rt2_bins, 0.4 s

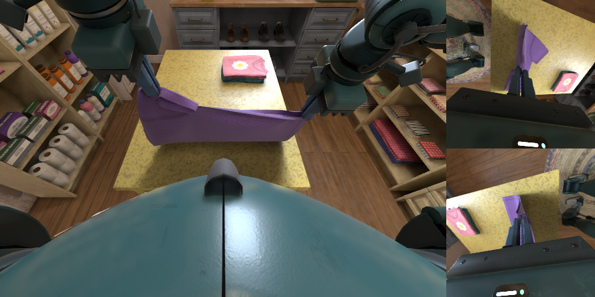R 379 -190 1018, 27 0 -96, -96 0 -27, 5. L 354 127 1101, 26 0 -97, 97 -1 26, 4. Base. Head 0 56. Camera 100 0 1281, 56 0 -83, 0 -100 0

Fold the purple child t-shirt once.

0 113 126 170 127 116 128 240 121 126 172 129 118 130 241 128 128 128 128 128
